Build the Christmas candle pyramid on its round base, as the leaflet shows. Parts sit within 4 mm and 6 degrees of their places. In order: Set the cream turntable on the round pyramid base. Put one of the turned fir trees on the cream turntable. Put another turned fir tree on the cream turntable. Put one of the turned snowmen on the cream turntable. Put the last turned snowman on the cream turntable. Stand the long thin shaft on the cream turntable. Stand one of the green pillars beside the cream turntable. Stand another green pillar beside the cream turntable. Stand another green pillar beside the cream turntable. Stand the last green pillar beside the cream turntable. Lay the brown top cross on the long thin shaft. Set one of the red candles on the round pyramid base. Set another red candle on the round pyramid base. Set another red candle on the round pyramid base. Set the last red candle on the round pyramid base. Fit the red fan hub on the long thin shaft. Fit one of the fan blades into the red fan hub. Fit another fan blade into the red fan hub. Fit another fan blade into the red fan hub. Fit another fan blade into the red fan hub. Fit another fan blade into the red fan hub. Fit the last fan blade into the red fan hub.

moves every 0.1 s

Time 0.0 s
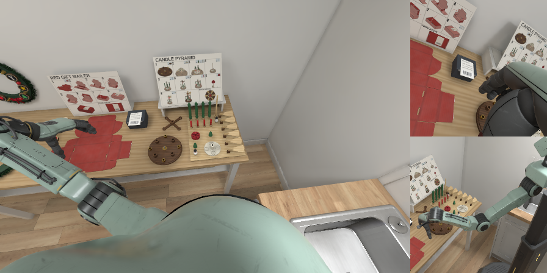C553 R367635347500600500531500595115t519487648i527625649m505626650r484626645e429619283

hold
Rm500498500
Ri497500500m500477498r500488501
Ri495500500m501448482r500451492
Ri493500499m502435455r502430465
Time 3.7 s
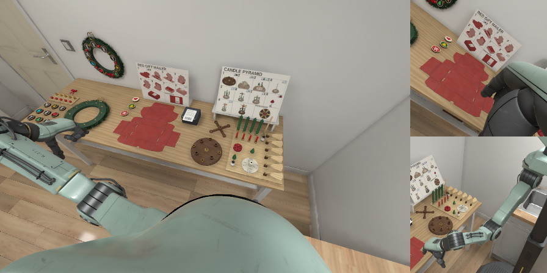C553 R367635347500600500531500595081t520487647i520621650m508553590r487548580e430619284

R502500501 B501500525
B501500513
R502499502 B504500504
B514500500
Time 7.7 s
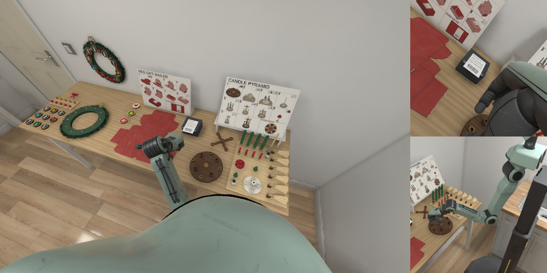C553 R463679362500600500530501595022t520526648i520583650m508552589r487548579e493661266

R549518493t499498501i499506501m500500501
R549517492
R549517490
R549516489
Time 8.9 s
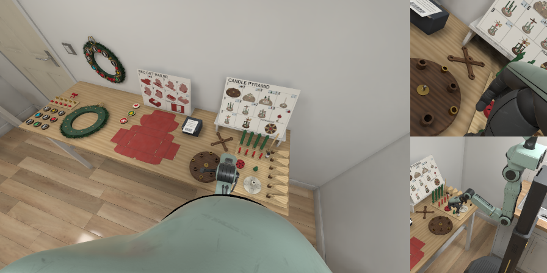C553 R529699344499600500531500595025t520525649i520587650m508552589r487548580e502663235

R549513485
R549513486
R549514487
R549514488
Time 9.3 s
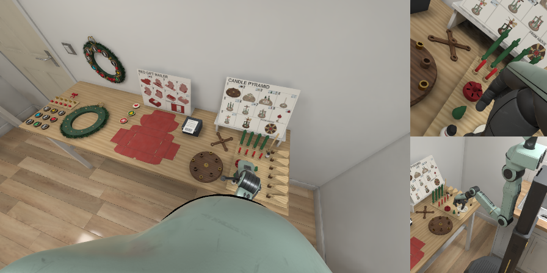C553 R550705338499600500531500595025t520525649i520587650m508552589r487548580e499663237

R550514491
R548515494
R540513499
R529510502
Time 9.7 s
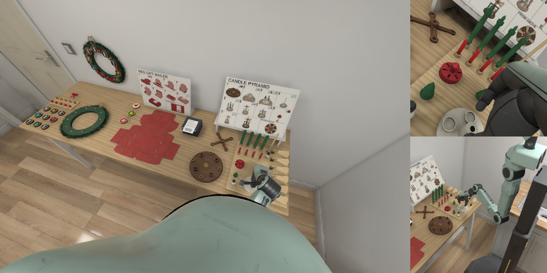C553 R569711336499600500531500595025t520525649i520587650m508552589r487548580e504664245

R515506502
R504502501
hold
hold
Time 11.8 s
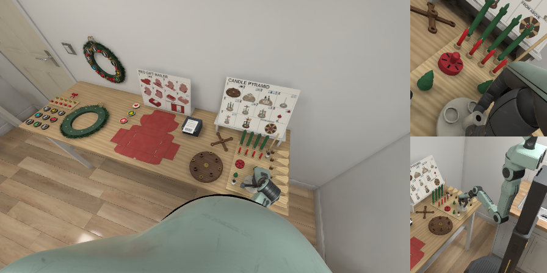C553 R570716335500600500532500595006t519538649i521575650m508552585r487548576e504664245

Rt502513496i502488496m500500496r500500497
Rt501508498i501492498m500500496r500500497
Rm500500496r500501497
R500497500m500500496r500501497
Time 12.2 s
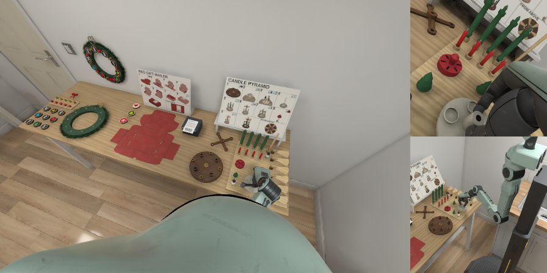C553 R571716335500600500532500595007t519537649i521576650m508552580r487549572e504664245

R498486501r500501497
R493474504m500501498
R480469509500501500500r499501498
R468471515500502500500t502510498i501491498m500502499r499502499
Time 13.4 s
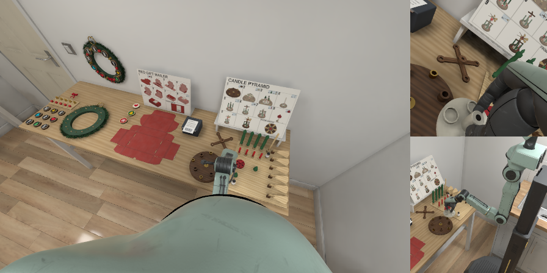C553 R526703356501600500540500592007t520538648i521575650m509554576r486551567e505664244

R454511521501502501500
R456512520501502501500
R465512516500502501500
R476510512
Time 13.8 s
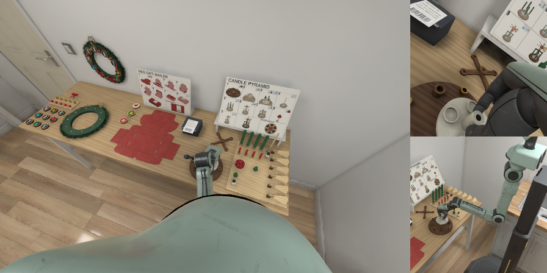C553 R508708365501600500543499590007t520538648i521575650m509554576r486551567e505664250

R487506506
R496502501501500501500t503515496i502484495
Rt502513497i501486496
Rt502507498i501492497m500500499
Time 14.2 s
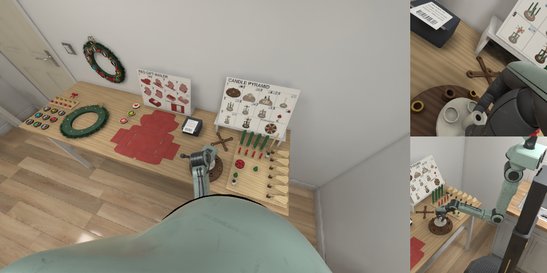C553 R504710366500600501543499590008t520538649i521575650m509554576r486551567e504664252

Rt501508498i501492498
hold
R500500499500499500500
R498500498500498500500
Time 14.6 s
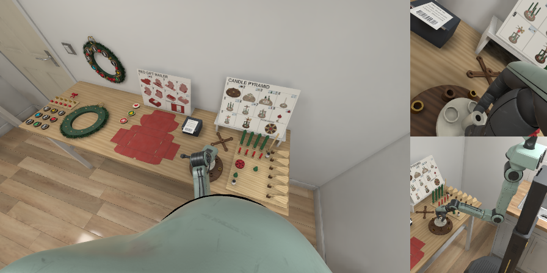C553 R505710366500600501543499590008t520537649i521576650m509554575r486551567e504664251

R498500498
R499501499
hold
R500502500
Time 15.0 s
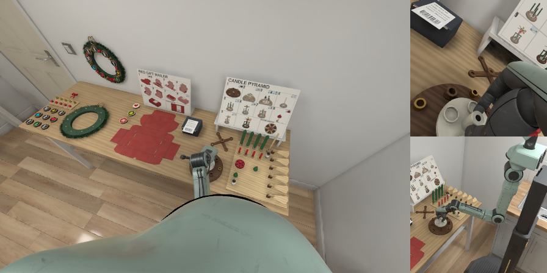C553 R504711366500600501542499591008t520537649i521576650m509554575r486551567e504664251

R500503500
R500503500
R500503500
R500504500
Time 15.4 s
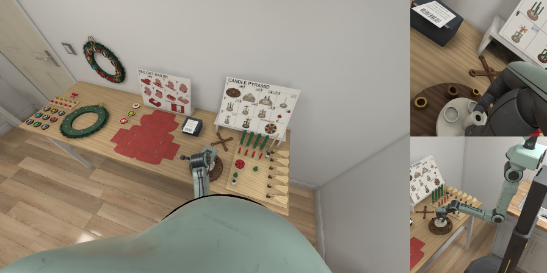C553 R504712366500600501542499591008t520537649i521576650m509554575r486551567e504664251

R500505500
R500505500
R500504500
R500504500
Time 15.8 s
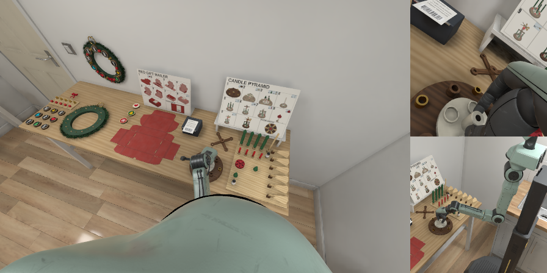C553 R504714366500600501542499591008t520537649i521576650m509554575r486551567e504664251

R500504500
hold
hold
Rt500506498i501493498
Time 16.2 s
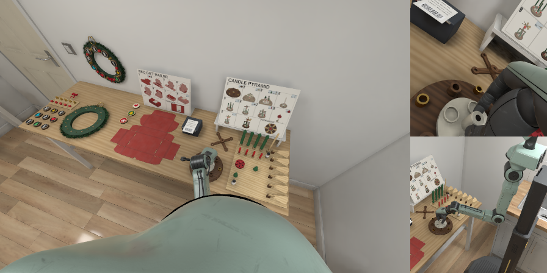C553 R504715366500600501542499591008t520537649i521575650m509554575r486551567e504664250

R500499500t500502500i500498500
Rt500499500i500501500
hold
Rt500499500i500501500
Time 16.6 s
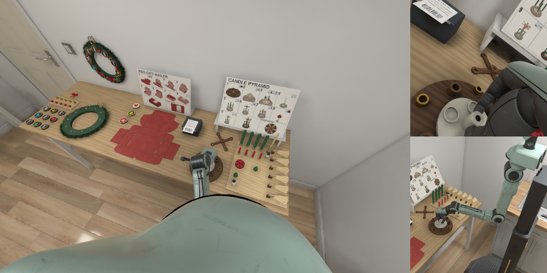C553 R504715366500600501542499591011t520536649i521577650m509554575r486551567e504664250

Ri500501500
Rt500497500i499503500
R500499500t500494500i499506500m500499504r500499504
R500493500m500499507r500499506
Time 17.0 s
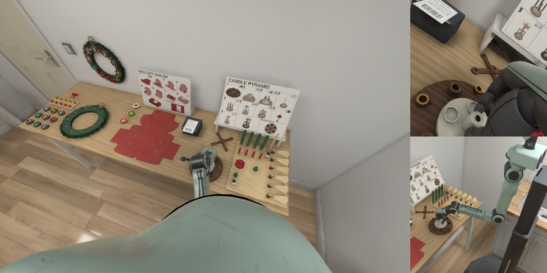C553 R504715366500600501542499591015t520533649i520580650m509553576r486551568e504664250

R500487500m499501509r500499506
R500483500m499500507r500499507
R502482499500499500500i500499500m499501505r500499506
R512489496500495500500t500498500i500501500r500499505
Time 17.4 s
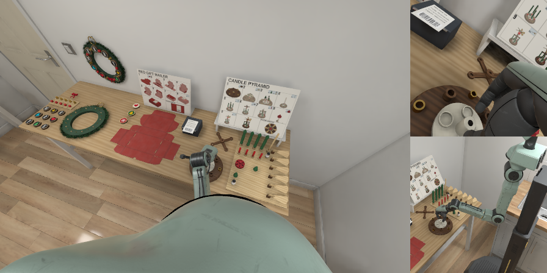C553 R504708366500600501541499591020t520529649i520584650m508553585r486549577e505664251

R524497492500492500500m500500503
R534501489500489500500
R540502487499486500500m500500502
R543501486499485500500m500500502
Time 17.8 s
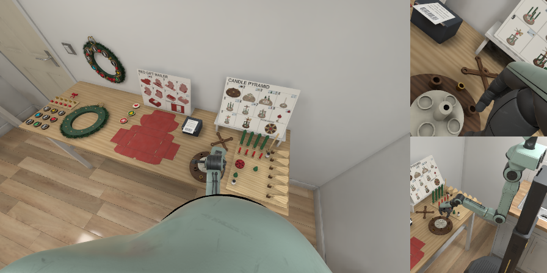C553 R518708361500600501525500597022t520528649i520585651m508553588r486549579e505664246

R543501486500485500500
R543502486500485499500
R544503485499485499500
R543502486499486499500
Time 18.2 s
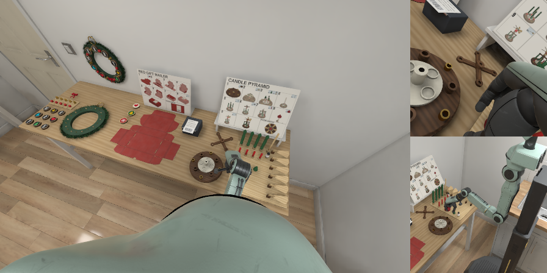C553 R537708355499600500502500600022t520528649i520585651m508553589r486549579e506664247

R536502489500488499500
R526502492499491499500
R513501496499495499500
R504500499
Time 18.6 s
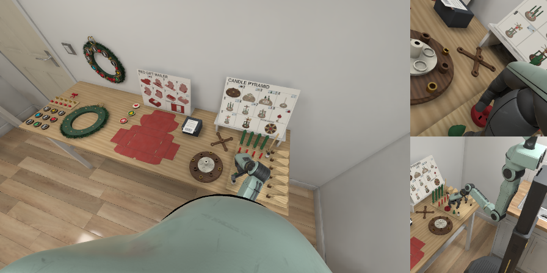C553 R548709351500600500489500599022t520528649i520585651m508553589r486549579e509664251

hold
hold
R498503498
R496506496
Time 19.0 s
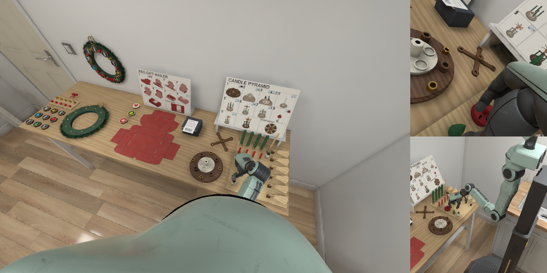C553 R548709351500600500489500599022t520528649i520585651m508553589r486549579e509664251

R497512497
R499516499
R500518500
R500518500t500502500i500496500
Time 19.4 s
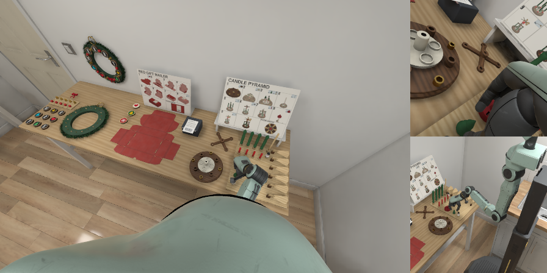C553 R548716350500600499489501599022t520528649i520585651m508553589r486549579e508664250

R500519500t500506500i501493500
R500517500i501493500
R500510500t500505500i501493500
Rt499505500i500493500
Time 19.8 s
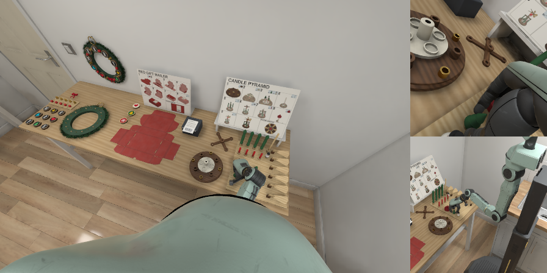C553 R548723350500600500489500599013t520533649i521578651m508553589r486549579e508664250

Ri500493500
Rt499501500
Rt501503499i501495498
Rt501508498i501492497m500500497r500500497
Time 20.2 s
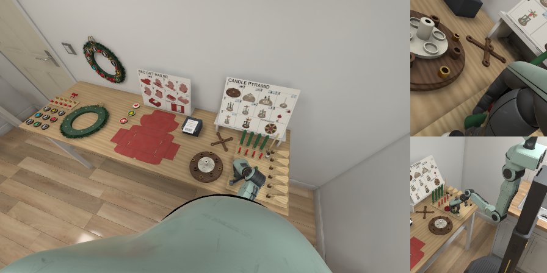C553 R548723350500600500489500599010t519534649i521573651m508553589r486549579e508664250

Rt502512496i502490496m500500496
R500499500t501511497r500500496
R500493500t501512497i501490497m500500496r500500497
R500488500i501489497m500500496r500500497
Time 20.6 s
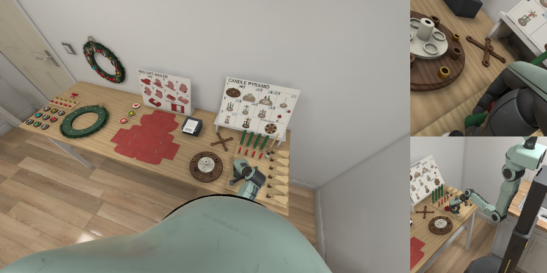C553 R548722350500600500489500599008t520536648i521573650m508553585r486549575e508664250

R500491500r500501497
Rm500500496r500501497
hold
Rm500500496r500501497
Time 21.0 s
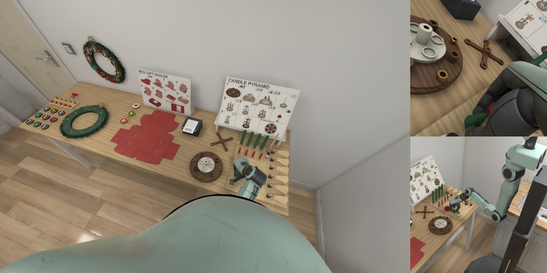C553 R548719350500600500489500599008t519536648i521573650m508553580r486550571e508664250

R498498501
R490493504m500500497r500501497
R479488508
R468483512
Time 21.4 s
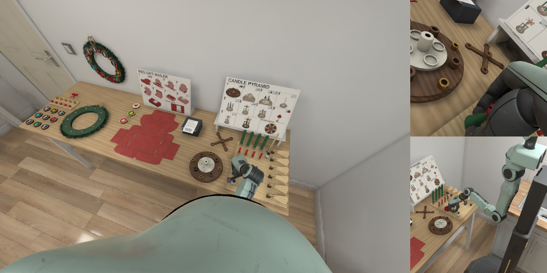C553 R543716352500600500489500599008t519536648i521573650m508553577r486551568e507664249

R460480515501500500500
R456479517
R455479517
R454481517
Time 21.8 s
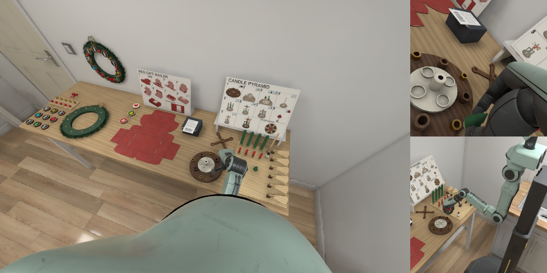C553 R525707359501600500489500599008t519536648i521573650m508553577r486551568e506664249

R454485517
R453490518501500501500
R454497518
R462511515
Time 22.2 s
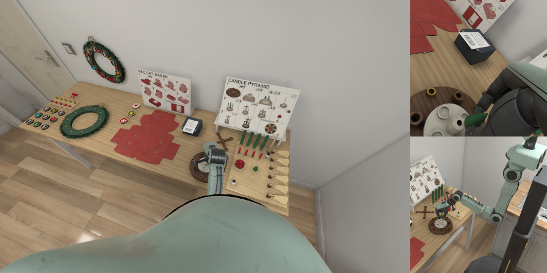C553 R504703367501600501489499599008t519536648i521573650m508553577r486551568e506664253

R472523511
R484526506
R494523502
R500514500
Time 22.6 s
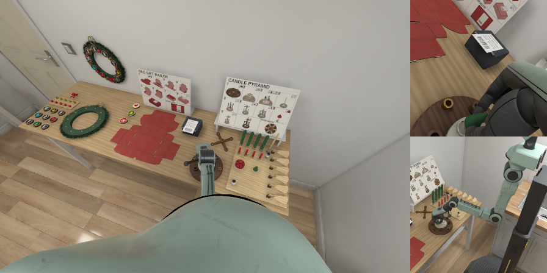C553 R496713370501600501489500599008t519536648i521573650m508553577r486551568e505663254

hold
hold
hold
R500500500
R500501500
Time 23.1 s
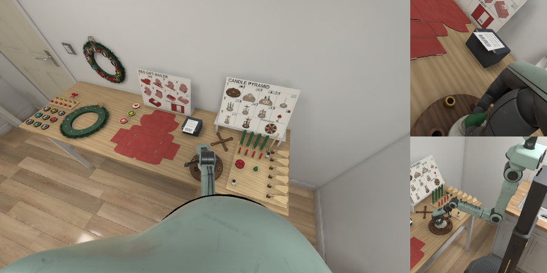C553 R496714370500600501489499599008t519536648i521573650m508553577r486551568e505663254

R500502499501500500500
R500502499
R500502500
R500503500
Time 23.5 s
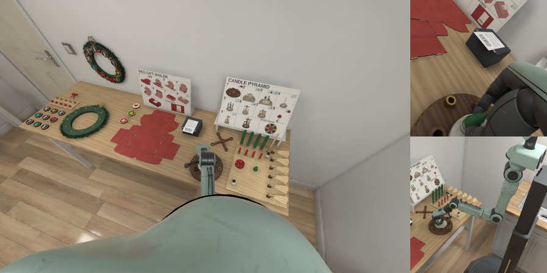C553 R496715370500600502489498599008t519536648i521573650m508553577r486551568e505664254

R500503500
R500504500
R500504500
hold
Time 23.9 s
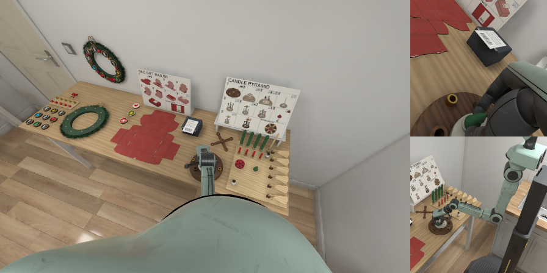C553 R496717370500600502489498599008t519536648i521573650m508553577r486551568e505663253

hold
hold
Rt501505499i501495499
R500499500t500499500i500499500
Ri500501500
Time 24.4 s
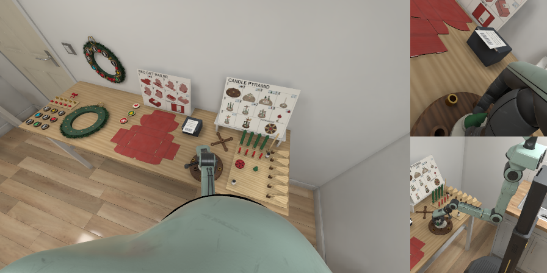C553 R496717370500600502489498599010t519535649i521574651m508553577r486551568e505664253

Rt500499500
Ri500501500
Rt500499500i500501500
Rt500495500i499505500m500500501r500500501
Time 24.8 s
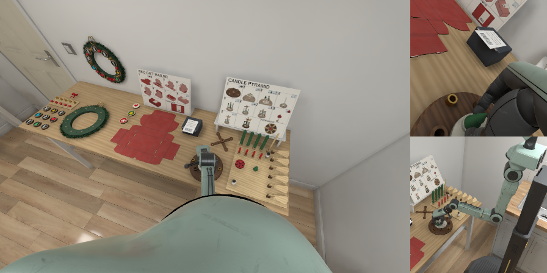C553 R496717370500600502489498599012t519534649i521575651m508553577r486551568e505664253

R500498500t500494500i499507499m500499506r500498505
R500492500t500496500m500499505r500497508
R500486500t501500500m500497506r500498508
R500480500t500502500i500501500m500500507r500499506
